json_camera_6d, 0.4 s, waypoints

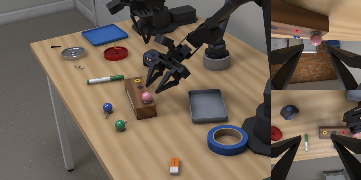R 25 -181 1519, 5 85 52, 26 50 -83, 66. L 54 -11 1414, -67 74 -10, 51 35 -79, 54. Camera 1516, -8 -86 -50
{"right": {"position": [0.025, -0.181, 1.519], "rotation": [0.965, -0.173, 0.197, 0.258, 0.496, -0.829], "gripper": 0.066}, "left": {"position": [0.054, -0.011, 1.414], "rotation": [0.542, 0.577, 0.611, 0.510, 0.352, -0.785], "gripper": 0.054}}

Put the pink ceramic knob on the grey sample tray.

{"right": {"position": [0.025, -0.181, 1.519], "rotation": [0.965, -0.174, 0.197, 0.258, 0.494, -0.830], "gripper": 0.066}, "left": {"position": [0.040, 0.014, 1.417], "rotation": [0.541, 0.570, 0.619, 0.512, 0.360, -0.780], "gripper": 0.054}}
